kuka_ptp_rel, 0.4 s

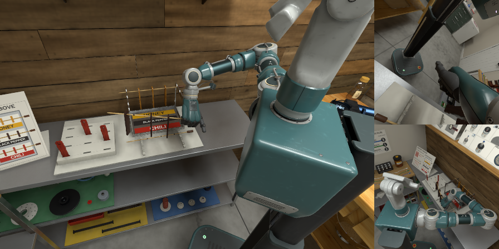R joints 74 83 -89 123 111 -71 -99, 334 -244 165, 21 0 -98, -61 78 -13, 0, tips 54 100 78, 23 47 56, 5 45 53, -12 42 47, -29 43 47. Torso joints 758. Base. Camera 146 370 760, 23 -71 -67, -93 -37 7

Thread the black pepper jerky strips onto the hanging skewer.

PTP_REL {A1 -2.56, A2 15.26, A3 -0.76, A4 -0.02, A5 -0.04, A6 -5.13, A7 -17.37}
SET_torso({t1 -1.5})
